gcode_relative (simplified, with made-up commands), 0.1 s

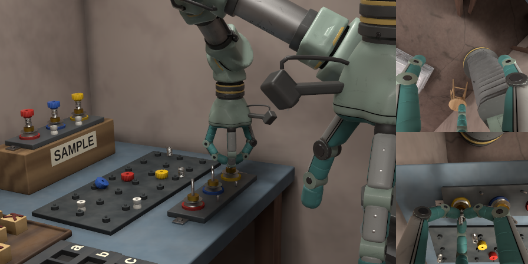R 64 -591 42, 0 0 -100, 100 -10 0, 9, tips 0 -13 132, 10 6 132, -12 6 132. L 444 86 258, 0 0 -100, 0 -100 0, 142, tips 0 82 147, 71 -41 147, -71 -41 147. Base. Camera 826 362 468, -56 -78 -28, -81 59 -2

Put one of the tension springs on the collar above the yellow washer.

T1 G91 G1 X0.0 Y0.0 Z0.0 A0.0 B0.0 C0.0 S0.0
T1 M100 (thumb) 0.0 -1.1 0.7
T1 M100 (index) 1.4 0.6 1.0
T1 M100 (middle) -2.6 0.3 0.8
